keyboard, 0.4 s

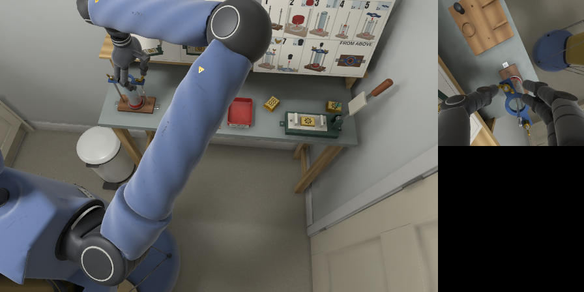R -296 844 687, -1 100 1, -57 0 -82, 46, tips 0 -36 177, 15 32 178, -15 32 178. Base. Camera 1856, 1 90 44, 100 -1 0

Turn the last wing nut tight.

> d3 s13 x13 thumb 0 1 -1
